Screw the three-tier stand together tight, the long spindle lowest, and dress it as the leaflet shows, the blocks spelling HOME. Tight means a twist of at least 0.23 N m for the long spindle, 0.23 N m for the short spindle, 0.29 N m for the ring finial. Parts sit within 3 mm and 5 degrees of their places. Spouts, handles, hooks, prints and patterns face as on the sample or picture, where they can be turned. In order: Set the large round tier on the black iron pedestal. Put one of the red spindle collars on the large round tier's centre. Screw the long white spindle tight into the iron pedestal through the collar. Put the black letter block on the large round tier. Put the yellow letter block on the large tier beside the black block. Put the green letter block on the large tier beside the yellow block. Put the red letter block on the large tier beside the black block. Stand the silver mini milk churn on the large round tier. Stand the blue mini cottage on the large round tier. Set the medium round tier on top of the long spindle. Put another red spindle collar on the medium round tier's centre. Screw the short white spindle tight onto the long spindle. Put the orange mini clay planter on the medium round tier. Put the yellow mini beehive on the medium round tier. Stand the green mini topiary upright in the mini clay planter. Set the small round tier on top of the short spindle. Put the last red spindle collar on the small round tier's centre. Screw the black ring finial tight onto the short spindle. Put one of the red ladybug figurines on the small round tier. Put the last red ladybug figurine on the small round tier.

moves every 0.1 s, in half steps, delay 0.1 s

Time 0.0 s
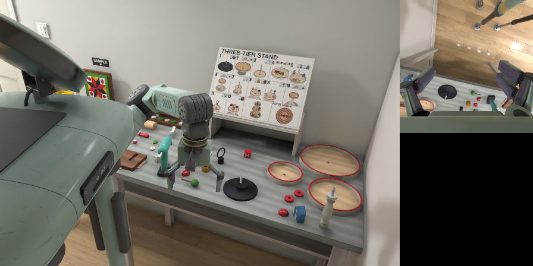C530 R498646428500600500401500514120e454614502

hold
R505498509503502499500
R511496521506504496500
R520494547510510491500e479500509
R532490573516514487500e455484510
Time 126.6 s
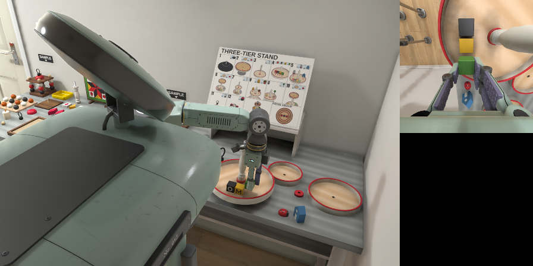C530 R549681479500600500543500590029e458619482

R500532500
R500534500
R498530499
R500520500
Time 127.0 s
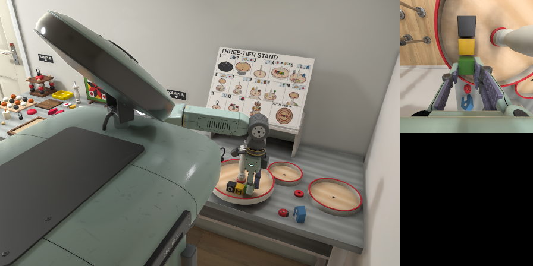C530 R549687479500600500542500591029e458621483

R499512502
R500506500500500500510
R500502500500500500508
R500500500
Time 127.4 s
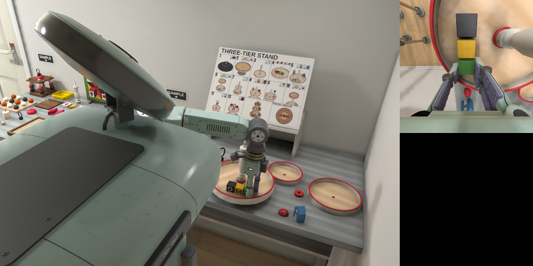C530 R549690479500600500542500591029e458622483

hold
hold
hold
R500486500
R500470500
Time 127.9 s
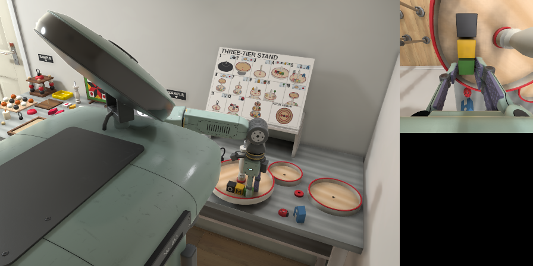C530 R549690479500600500542500591037e458622483

R496450500500498496500
R489440502499496491500
R467442507498492482500e434498483
R447450514497490475510
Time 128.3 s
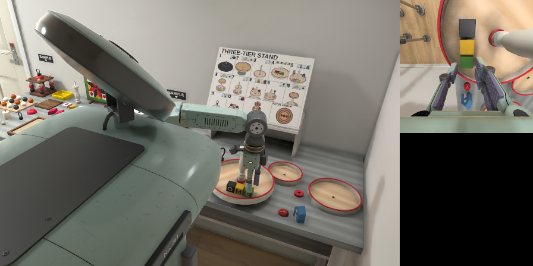C530 R548681479503600500541499591037e455618481

R425458522495486468500
R416464529493486467500
R424474541493486467500
R443486553493488469500
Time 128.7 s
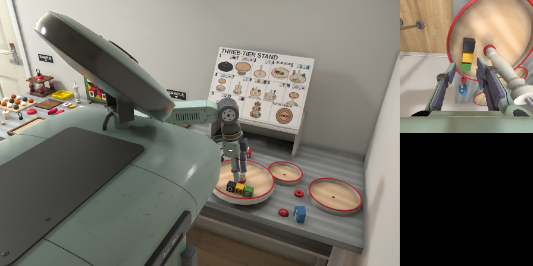C530 R534671483524597498532494595047e430624474

R464498570493488469500e441576475
R479506586491488468500
R490512597491488468500
R493516605491488468500
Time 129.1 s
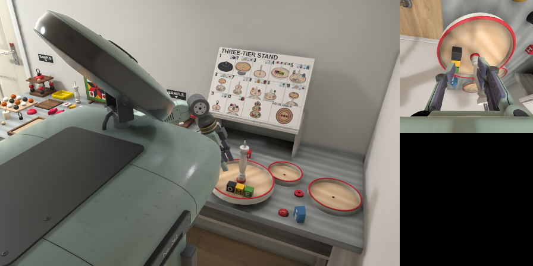C530 R526670497545589496522493597047e416638468

R495514606491488468500
R496514604491488468500
R496514587491490473500
R497514568492492477500
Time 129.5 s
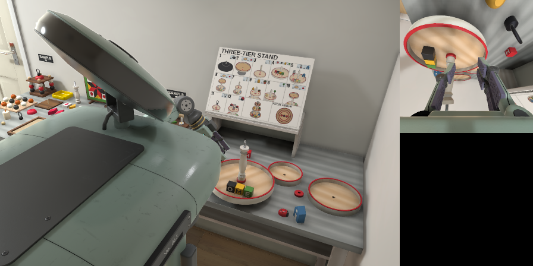C530 R524673519565576494513497599047e417652469

R500512545496494483500
R502512522497496490500
R501508509
hold
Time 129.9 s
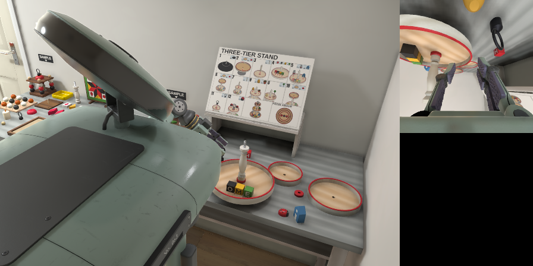C530 R524675529573568494509500600047e419660470

R500500500500498500500
hold
hold
hold
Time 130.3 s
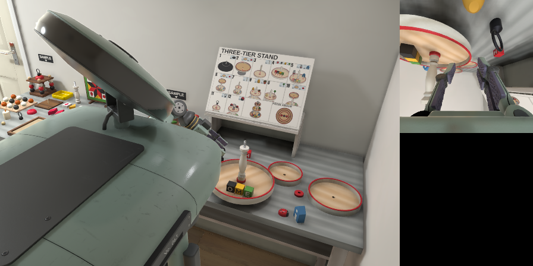C530 R524676529574567494507501600047e419660470

B502496500
B506489500
B510481500
B514473500
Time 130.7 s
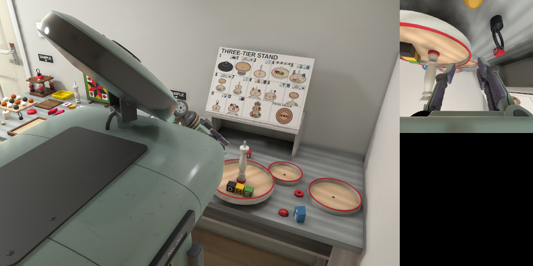C530 R526676529574567494507501600047e421660470

B517467500
B520463500
B521460500
B521459500
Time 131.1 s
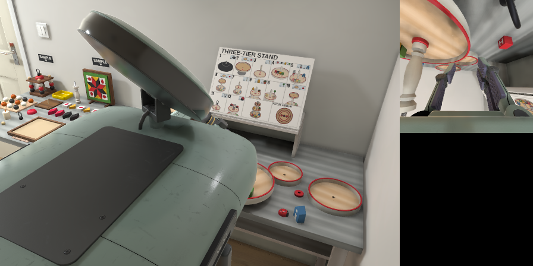C530 R542676530574567494507501600047e435660470

B521459500
B520462500
B518466500
B515471500
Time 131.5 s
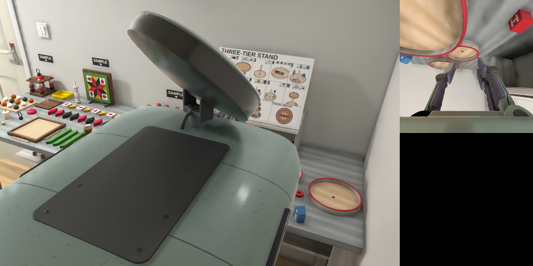C530 R561676531574567494507501600047e454660471

B512477500
B508485500
hold
hold
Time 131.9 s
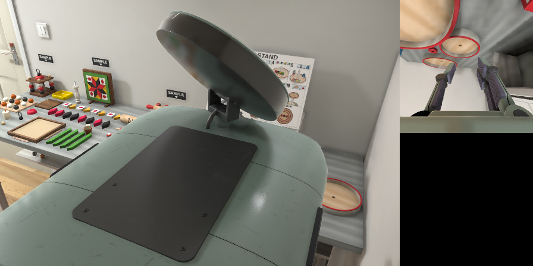C530 R571676532574567494507501600047e465660472

hold
hold
hold
hold
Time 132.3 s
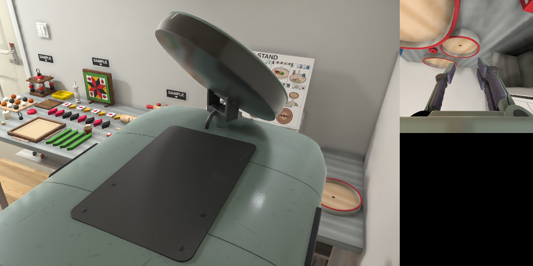C530 R570676531574567494507501600047e465660472

hold
R487502506
R470506512
R441514524
R422520534
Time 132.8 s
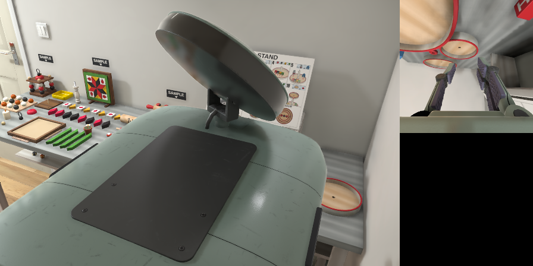C530 R566677533574567494507500600047e464660471

R413526547
R424530556
R445536569
R468536576502502501500
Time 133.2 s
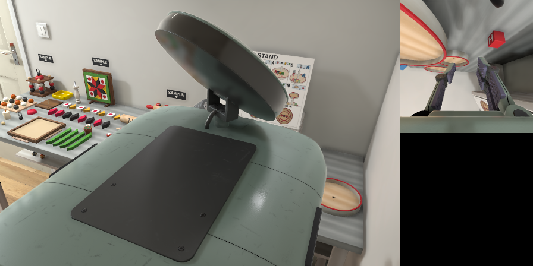C530 R550682544574566494507501600047e462662469

R490534575
R503530570
R506524550
R505518532
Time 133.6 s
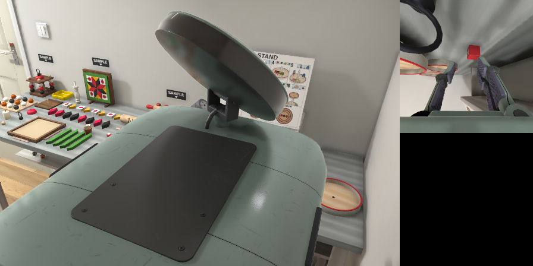C530 R547688557575566493509500600047e472661476

R502510516
hold
hold
hold
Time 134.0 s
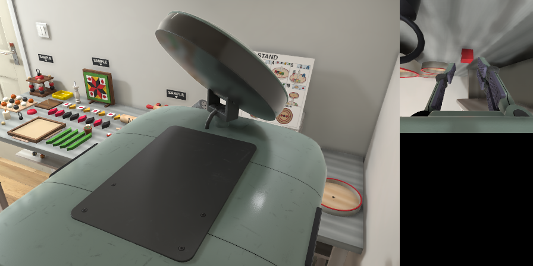C530 R548691561574567494509500600047e477661479

hold
R510508502
R520518504
R533530502
R539536500
